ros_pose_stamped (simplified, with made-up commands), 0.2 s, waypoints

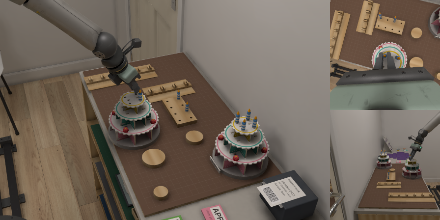R 612 -87 186, 44 16 -88, 33 -94 0, 11. Base. Camera 268 -1200 1004, 30 73 -62, 93 -37 1
pose: {position: {x: 0.6116, y: -0.0866, z: 0.1856}, orientation: {x: -0.956, y: -0.164, z: -0.239, w: 0.042}}
gripper: {position: 0.0107}
base: {forward: 0.0000, left: 0.0000, turn_left: 0.000}

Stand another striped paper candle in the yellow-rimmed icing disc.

pose: {position: {x: 0.6118, y: -0.0866, z: 0.1844}, orientation: {x: -0.956, y: -0.164, z: -0.239, w: 0.042}}
gripper: {position: 0.0081}
